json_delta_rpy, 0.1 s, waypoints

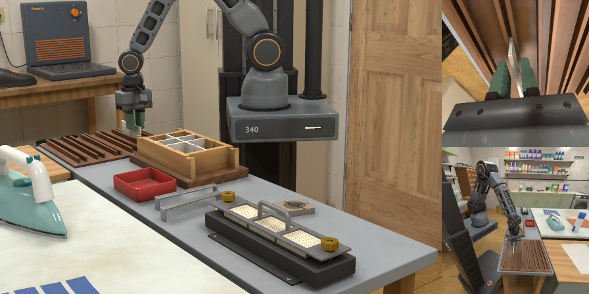R 66 -385 54, 0 0 -100, 54 -84 0, 20. Base. Camera 1791 -193 460, -96 3 -27, 4 100 -2

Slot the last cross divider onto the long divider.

{"arm": {"position": {"x": -0.1, "y": 0.1, "z": -16.4}, "rotation": {"roll": 0.1, "pitch": -0.1, "yaw": 0.6}, "grip": 0.00}, "base": {"forward": 0.3, "left": 0.0, "turn_left": 0.1}}
